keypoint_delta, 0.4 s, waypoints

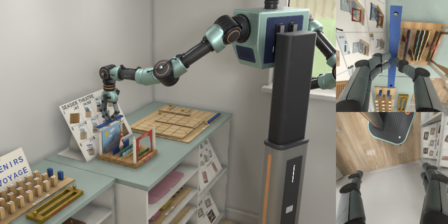R 656 812 2085, 0 100 0, -80 0 61, 126, tips 0 -75 146, 12 74 147, -12 74 147. L -286 694 1946, -2 100 2, 88 3 -48, 4, tips 0 11 144, 12 -10 146, -12 -10 145. Base. Camera 882, 0 32 95, 100 0 0

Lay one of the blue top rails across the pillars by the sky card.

R500500500t500500500i500500500m500500500 L500511500496499502504499497t500491496i500506498m500505498 B500500500
